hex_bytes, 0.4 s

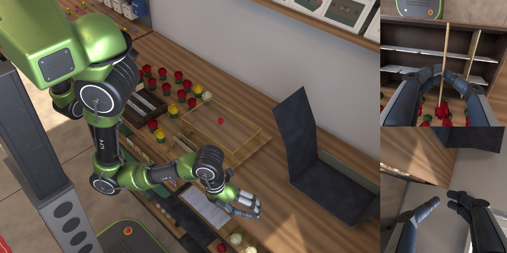R 155 917 547, 76 61 -21, 59 -79 -15, 13, tips 0 -15 146, 12 14 146, -12 14 147. L -327 1079 1330, 7 100 -7, -68 9 73, 0, tips 0 5 144, 12 -7 146, -12 -8 146. Base. Camera 1164, -2 71 70, 100 3 0

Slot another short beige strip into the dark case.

800800800800800800E7180080080080080080080080080080280C881800800800FFF800800800800800800800800800800800800
